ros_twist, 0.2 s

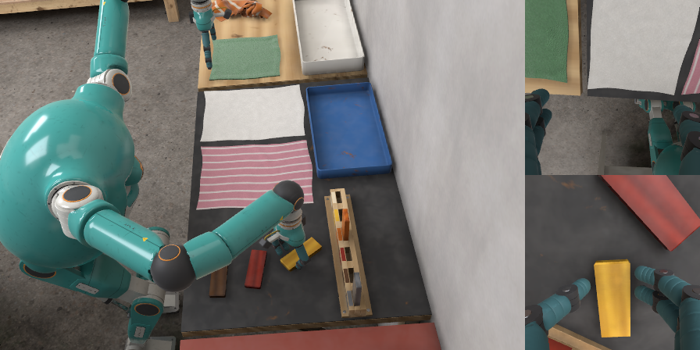R 573 -267 30, -1 -1 -100, -58 82 0, 47, tips 0 -32 145, 12 31 146, -12 31 146. L 381 393 216, 0 0 -100, 0 -100 0, 126, tips 0 75 145, 12 -74 147, -12 -74 147. Base. Camera 557 -1050 1201, -3 67 -74, 100 -5 -8

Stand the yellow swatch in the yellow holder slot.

right_twist: {linear: {x: 0.001, y: 0.002, z: -0.040}, angular: {x: 0.00, y: 0.00, z: 0.00}}
right_gripper: {position: 0.047}
right_thumb: {thumb_x: 0.000, thumb_y: 0.000, thumb_z: 0.000}
right_index: {index_x: 0.000, index_y: 0.000, index_z: 0.000}
right_middle: {middle_x: 0.000, middle_y: 0.000, middle_z: 0.000}
left_twist: {linear: {x: 0.000, y: 0.000, z: 0.000}, angular: {x: 0.00, y: 0.00, z: 0.00}}
left_gripper: {position: 0.126}
left_thumb: {thumb_x: 0.000, thumb_y: 0.000, thumb_z: 0.000}
left_index: {index_x: 0.000, index_y: 0.000, index_z: 0.000}
left_middle: {middle_x: 0.000, middle_y: 0.000, middle_z: 0.000}
cmd_vel: {linear: {x: 0.000, y: 0.000}, angular: {z: 0.00}}
